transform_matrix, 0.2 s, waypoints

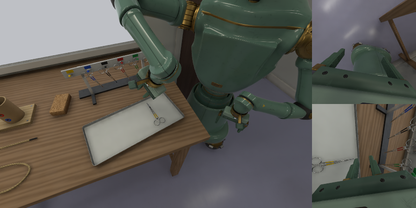R 497 -258 875, -9 -54 -84, -23 -81 54, 31. L 285 139 616, 0 0 -100, 0 -100 0, 110. Camera 819 6 1299, -53 -33 -78, -51 86 -2
right matrix: 0.970 -0.227 -0.093 0.497 -0.240 -0.807 -0.539 -0.258 0.047 0.545 -0.837 0.875; gripper: 0.031
left matrix: 1.000 0.001 -0.001 0.285 0.001 -1.000 0.000 0.139 -0.001 0.000 -1.000 0.616; gripper: 0.110

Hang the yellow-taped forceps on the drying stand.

right matrix: 0.861 0.509 -0.025 0.515 0.491 -0.841 -0.227 -0.204 -0.137 0.183 -0.973 0.850
left matrix: 1.000 0.001 0.000 0.285 0.001 -1.000 0.000 0.139 0.000 0.000 -1.000 0.616
